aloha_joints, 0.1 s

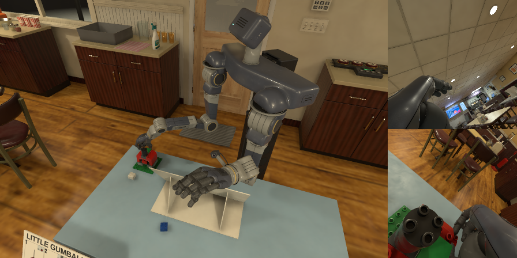R joints -3 6 2 92 -24 -70 41, 482 -265 42, -1 -1 -100, 78 -62 -1, 8, tips 19 31 107, 18 62 108, 7 45 64, -10 42 58, -22 41 52. L joints 24 6 17 130 43 -39 -31, 467 390 448, 89 24 -38, -36 -9 -93, 96, tips 15 12 123, 21 -106 124, 4 -106 125, -13 -107 122, -28 -104 102. Torso joints 590. Base. Camera 592 721 955, -32 -72 -61, -92 38 3
[0.420, 0.111, 0.302, 2.275, 0.759, -0.684, -0.545, 1.00, 0.015, 0.012, 0.123, 0.021, -0.106, 0.124, 0.004, -0.106, 0.125, -0.013, -0.107, 0.122, -0.028, -0.104, 0.102, -0.055, 0.103, 0.042, 1.603, -0.425, -1.219, 0.724, 0.08, 0.019, 0.031, 0.107, 0.018, 0.062, 0.108, 0.007, 0.045, 0.064, -0.010, 0.042, 0.058, -0.022, 0.041, 0.052, 0.590, 0.000, 0.000, 0.000]

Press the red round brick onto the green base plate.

[0.420, 0.111, 0.302, 2.275, 0.759, -0.684, -0.545, 1.00, 0.015, 0.012, 0.123, 0.021, -0.106, 0.124, 0.004, -0.106, 0.125, -0.013, -0.107, 0.122, -0.028, -0.104, 0.102, -0.056, 0.098, 0.041, 1.570, -0.433, -1.184, 0.744, 0.00, 0.019, 0.034, 0.105, 0.019, 0.057, 0.106, 0.007, 0.045, 0.064, -0.010, 0.043, 0.057, -0.021, 0.041, 0.052, 0.590, 0.000, 0.000, 0.000]
